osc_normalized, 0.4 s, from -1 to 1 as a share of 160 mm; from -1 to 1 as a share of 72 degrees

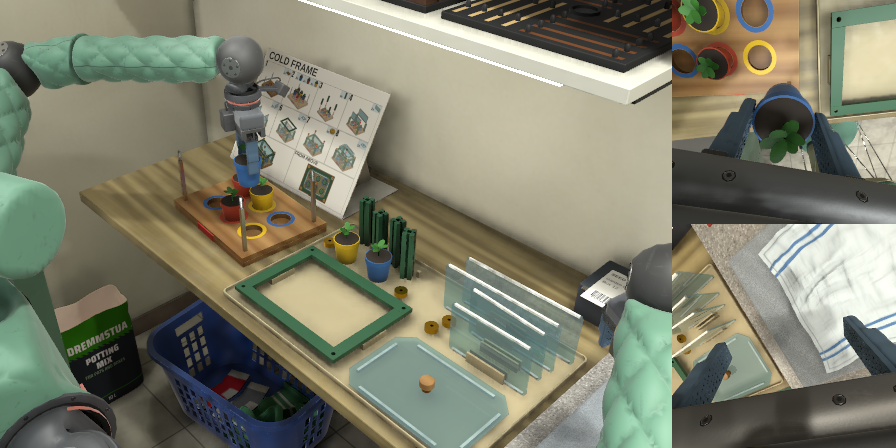R 679 -558 247, 31 14 -94, -27 -94 -23, 110. L 646 271 223, 0 -1 -100, -30 -95 1, 54. Base. Camera -43 -835 920, 53 64 -55, 77 -64 0

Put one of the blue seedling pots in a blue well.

[0.000, 0.000, 0.000, 0.000, 0.000, 0.000, -1.00, 0.036, 0.263, -0.001, 0.003, -0.002, 0.228, 0.08, 0.000, 0.000, 0.000]
